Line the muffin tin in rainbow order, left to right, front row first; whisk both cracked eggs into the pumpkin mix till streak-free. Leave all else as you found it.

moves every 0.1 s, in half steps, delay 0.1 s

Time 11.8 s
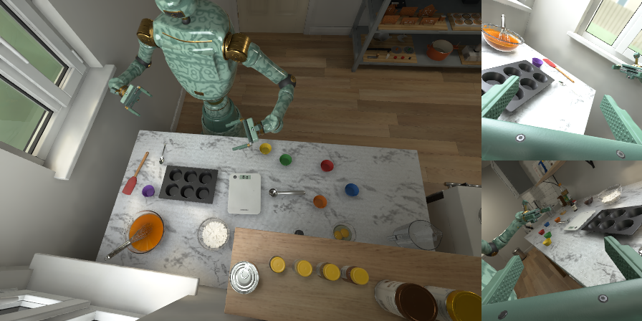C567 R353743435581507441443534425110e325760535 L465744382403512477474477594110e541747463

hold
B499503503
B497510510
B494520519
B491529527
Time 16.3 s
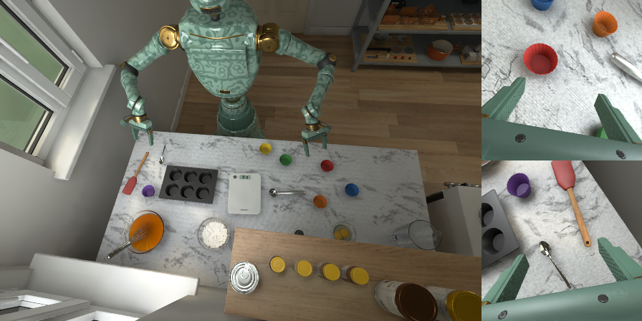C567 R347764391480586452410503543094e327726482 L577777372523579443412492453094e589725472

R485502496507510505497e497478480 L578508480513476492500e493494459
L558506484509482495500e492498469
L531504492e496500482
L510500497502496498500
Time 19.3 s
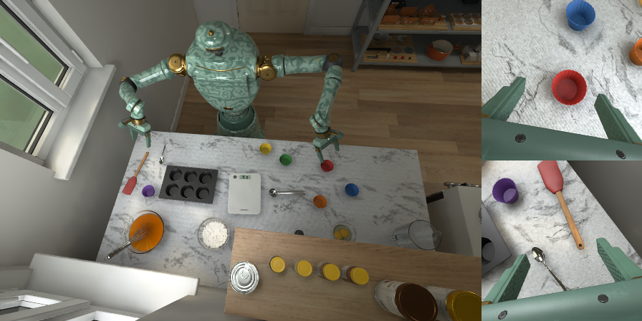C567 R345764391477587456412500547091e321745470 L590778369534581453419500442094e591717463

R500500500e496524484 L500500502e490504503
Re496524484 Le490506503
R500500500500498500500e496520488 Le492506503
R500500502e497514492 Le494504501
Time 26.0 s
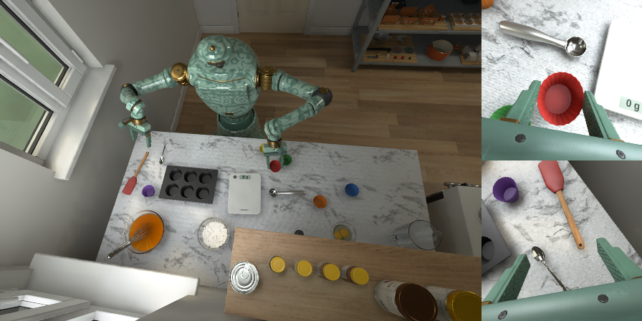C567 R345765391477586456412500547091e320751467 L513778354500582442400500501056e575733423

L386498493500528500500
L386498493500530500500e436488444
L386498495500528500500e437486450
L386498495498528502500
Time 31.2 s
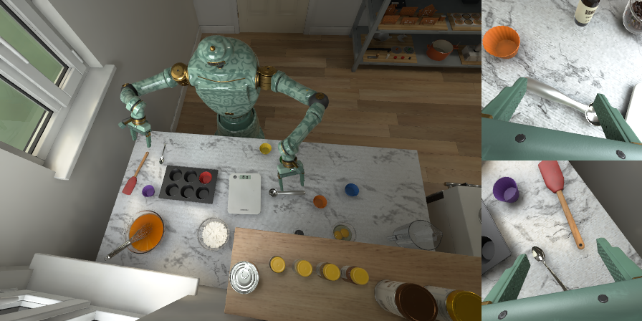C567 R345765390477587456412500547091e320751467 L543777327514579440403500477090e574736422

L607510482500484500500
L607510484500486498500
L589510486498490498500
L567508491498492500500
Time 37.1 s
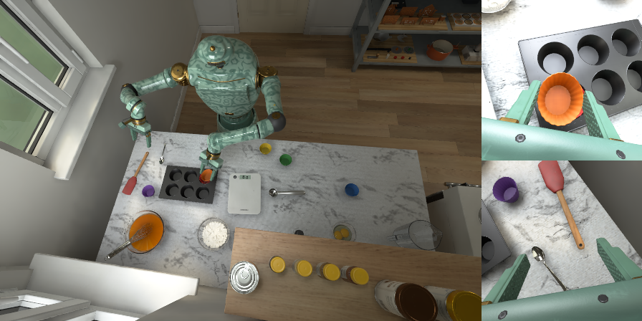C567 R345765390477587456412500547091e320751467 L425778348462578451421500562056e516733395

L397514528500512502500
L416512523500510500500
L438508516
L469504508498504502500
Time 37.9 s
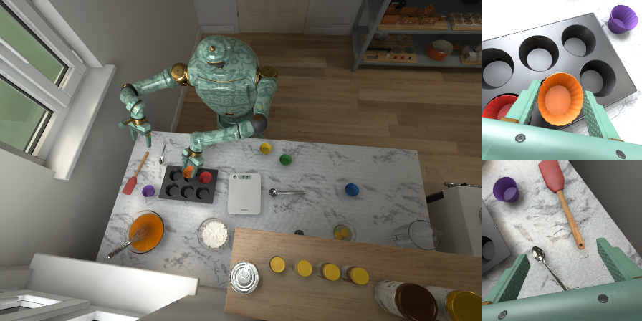C567 R345765390477587456412500547091e320751467 L406781353458578454426500568056e500736396

hold
hold
L504500499
hold
hold
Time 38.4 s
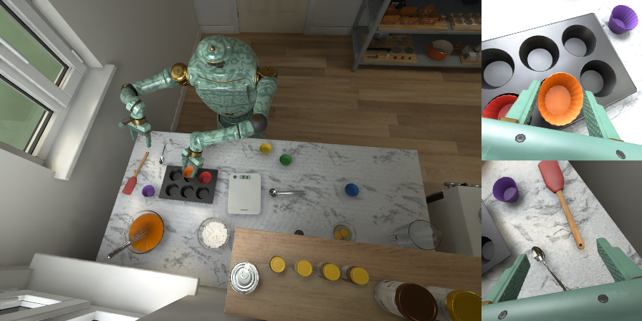C567 R345765390477587456412500547091e320751467 L406781353458578454426500567056e500736396

hold
L497512496
L495524491
L493532491
L495530495
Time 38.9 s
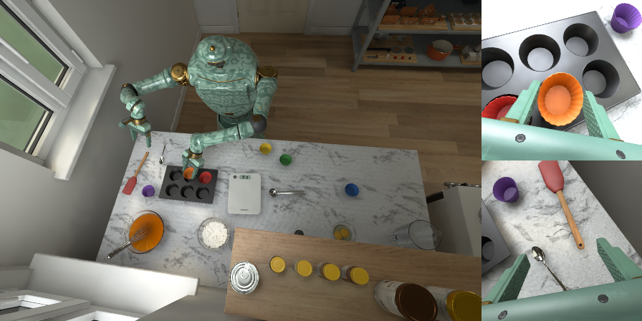C567 R345765390477587456412500547091e320751467 L405785351458578454426500567056e498739396

L498528500
L500522502500500500522
L500514502
hold
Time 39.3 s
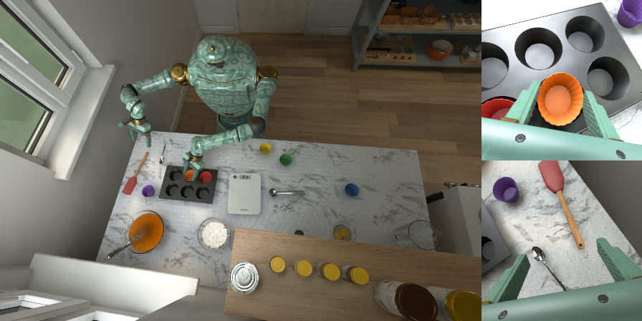C567 R345765390477587456412500547091e320751467 L405790351458578454426500568078e498742396

hold
L504494501
L519476508
L536456515
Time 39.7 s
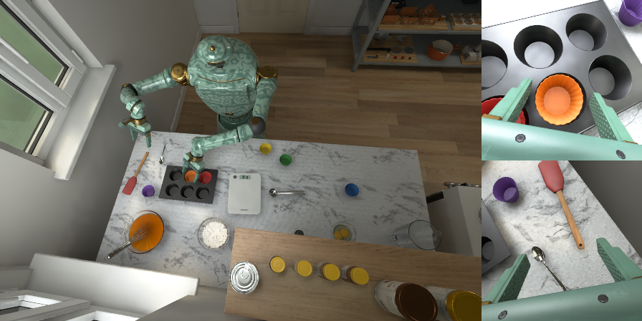C567 R345765390477587456412500547091e320751467 L405790351458578454426500567078e500741396

L560442524500502500500
L577440532500504500503
L590452537500506500500
L598468538500506500500e604472506
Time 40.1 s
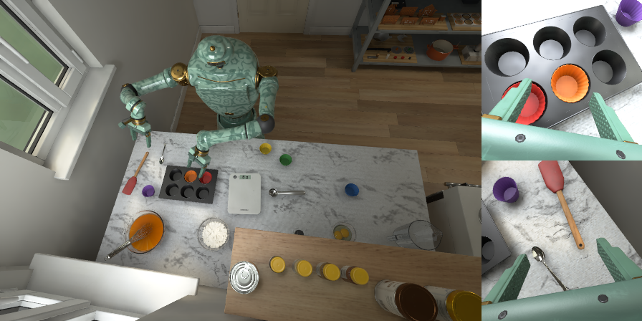C567 R345765390477587456411500547091e320751467 L418779356457578455427500569081e517733395

L602484539502506500500e609480514
L604494541502506498503
L604500543502506498500
L604500543502506498500
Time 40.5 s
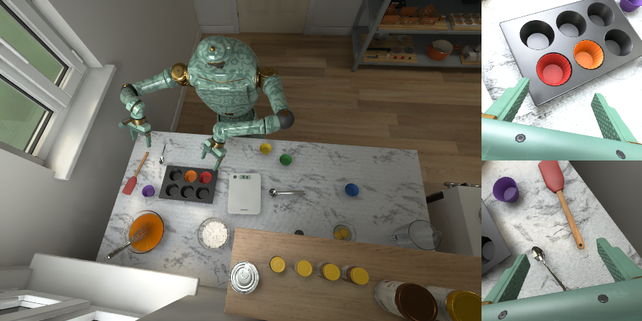C567 R345765390477587456411500547091e320751466 L439776364455578456430500572084e539731399

L604502543502506500500
L606502542502506500504
L604502541502508498500
L604500541500508498500
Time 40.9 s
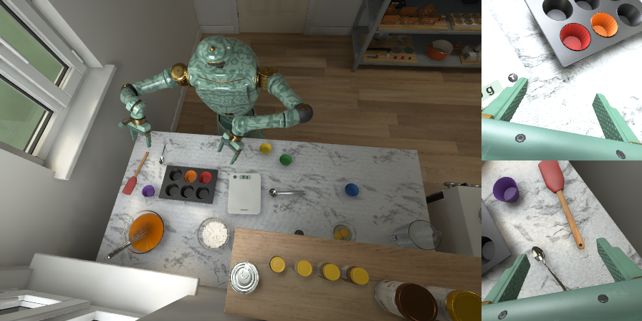C567 R345765390477587456411500547091e320751467 L461776373453578459433500575088e561733410

L604502539500506498500
L607502534502506498500
L610504526502506500500
L610504520502506500503
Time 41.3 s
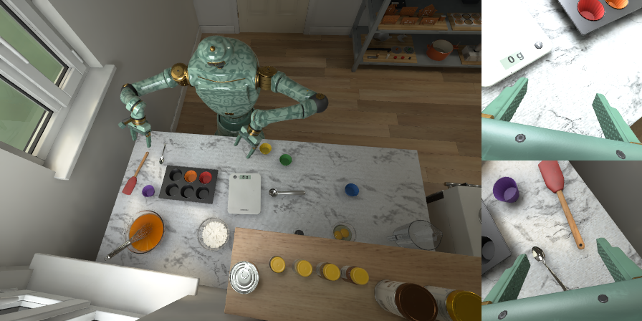C567 R345765390477587456411500547091e320751467 L482776380452579461437500578088e580738428

L610508520
L606510526502504498500
L600512541500504498500
L590512555500504500500
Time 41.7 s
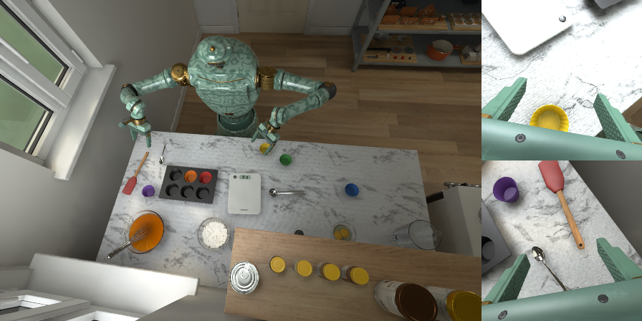C567 R345765390477587456411500547091e320751467 L504777385451579463440500580091e591743451

L568512554
L546510542502502500500
L523506523e505512536
L509502509e503508510
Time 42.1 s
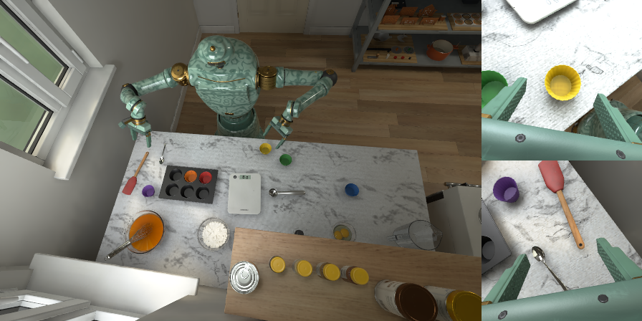C567 R345765391477587456412500547091e320751466 L517780394450579464441500581091e594747468

Le500504498
hold
hold
L487514494
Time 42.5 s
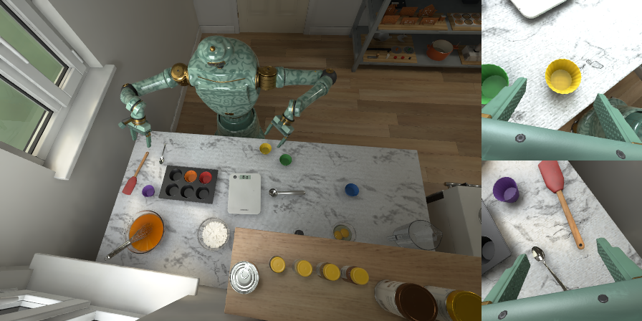C567 R345765391477587456412500547091e320751466 L517780395450579464441499581091e594747468

L474532485
L463548479
L463552477
L469546480
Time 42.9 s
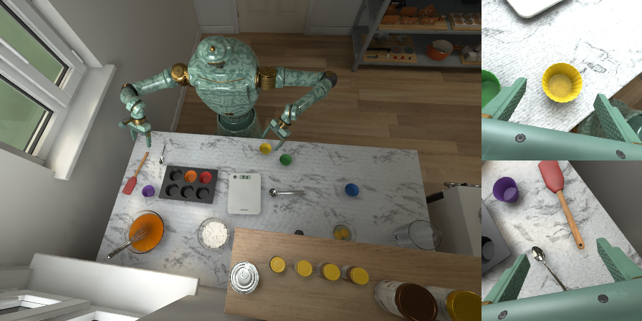C567 R345765390477587456412500547091e320751466 L512787391450579464441499581091e593746459

L480534486
L489518493
hold
hold
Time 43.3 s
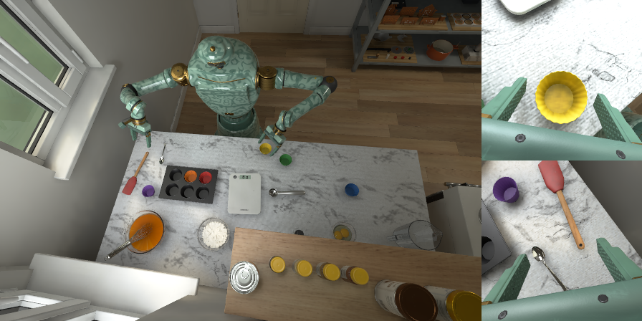C567 R345765390477587456412500547091e320751466 L508793389450579464441499581091e592746454

L502498502500500498464
hold
hold
L500500500
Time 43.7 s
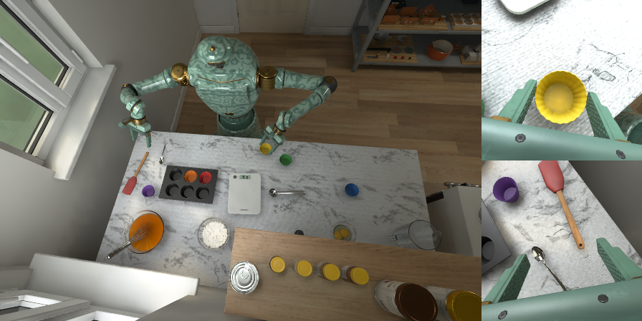C567 R345765390477587456412500547091e320751466 L508793389451579464441500581062e592746454

L498496498
L486478488
L468454474
L445438469500498500500
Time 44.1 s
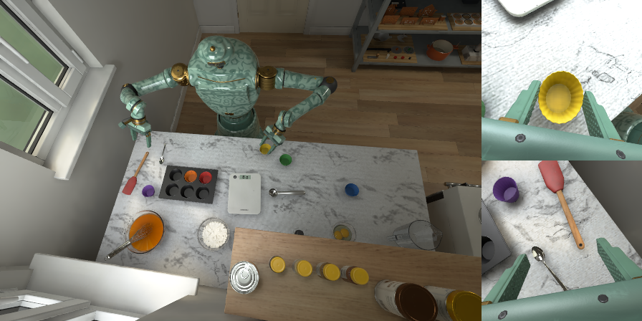C567 R345765391477587456412500547091e320751466 L506790387451579464441500581056e590745450

L423436470e464462410
L406446478
L395462486498498500500
L389480486498496502500
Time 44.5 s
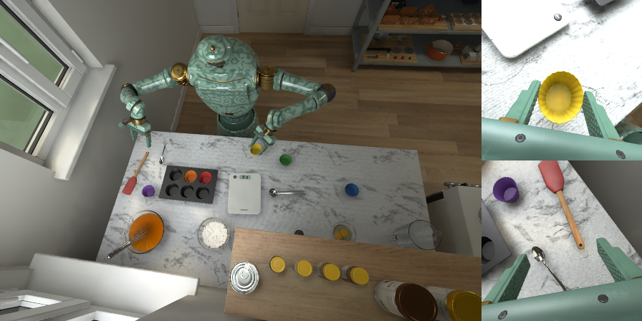C567 R345765391477586456412500547091e320750467 L490779381451580464440500580056e580737429

L387492483
L386496479500498500500e405476408
L388498476500498500500e400478418
L389498472500496500500e398484429
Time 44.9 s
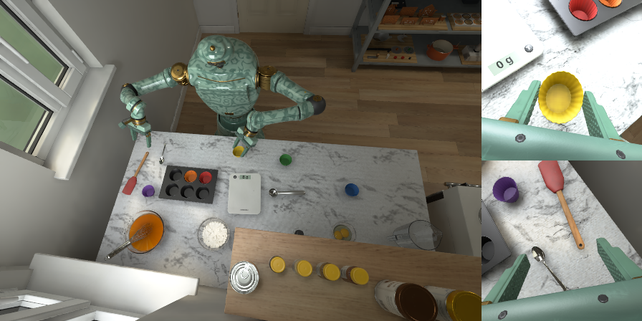C567 R345765390477587456412500547091e320751466 L466777377452580463438500579056e561732410

L389498470e395490439
L389498470498498502500e392494450
L389498470498498502500e392496460
L389498470498496502500e389498468
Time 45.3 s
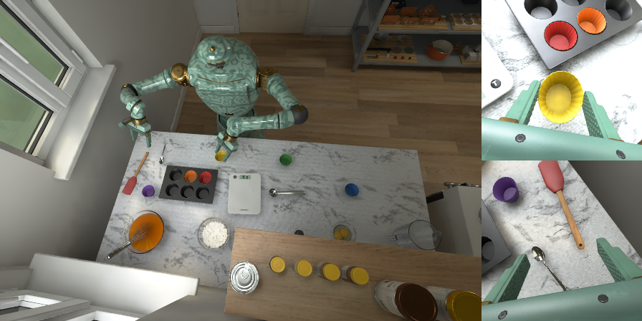C567 R345765390477587456412500547091e320751466 L443777371453580462437500578056e538730399

L391500470
L391500470500498500500
L391498468500498500500
L391500468
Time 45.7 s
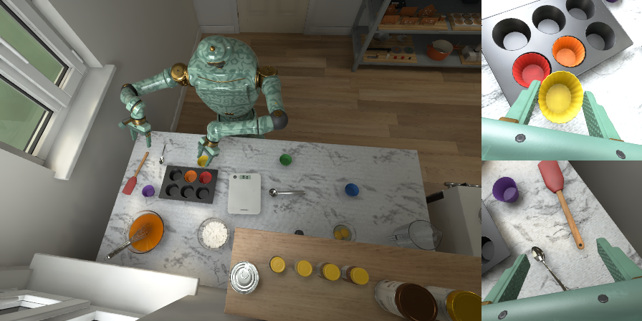C567 R345765390477587456412500547091e320751466 L419777365454580461435500576056e514731395

L391504468498496502500
L393512470
L397516469
L416516475498498500500
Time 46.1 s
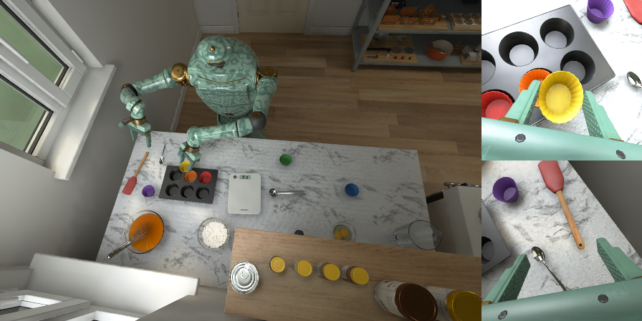C567 R345765390477587456412500547091e320751466 L396779359454580460434499575056e489735399

L441512482
L470506488
hold
L501498496
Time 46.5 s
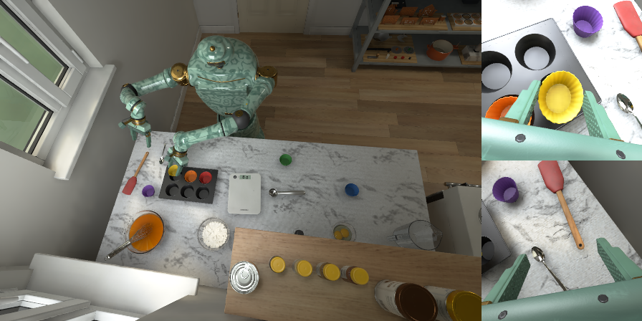C567 R345765390477587456412500547091e320751466 L385781356455580460433500574056e479737404

hold
hold
L497518494
L492538489
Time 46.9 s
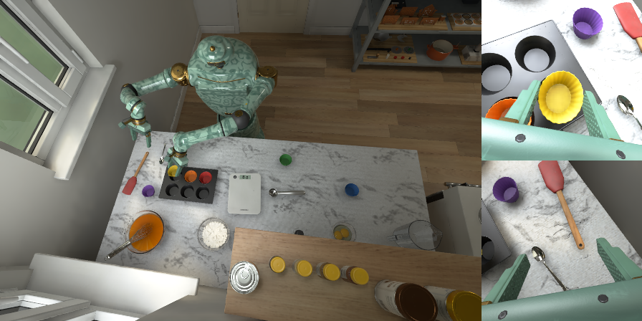C567 R345765390477587456412500547091e320751467 L385781356455579459433500574056e478738404

L493546491
L496538497500500500521
L500522500
hold
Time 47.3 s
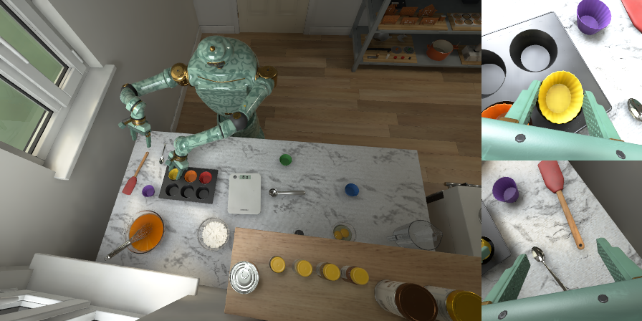C567 R345765390477587456412500547091e320751467 L384790354455579459433500574056e476743405

hold
hold
hold
L504494501
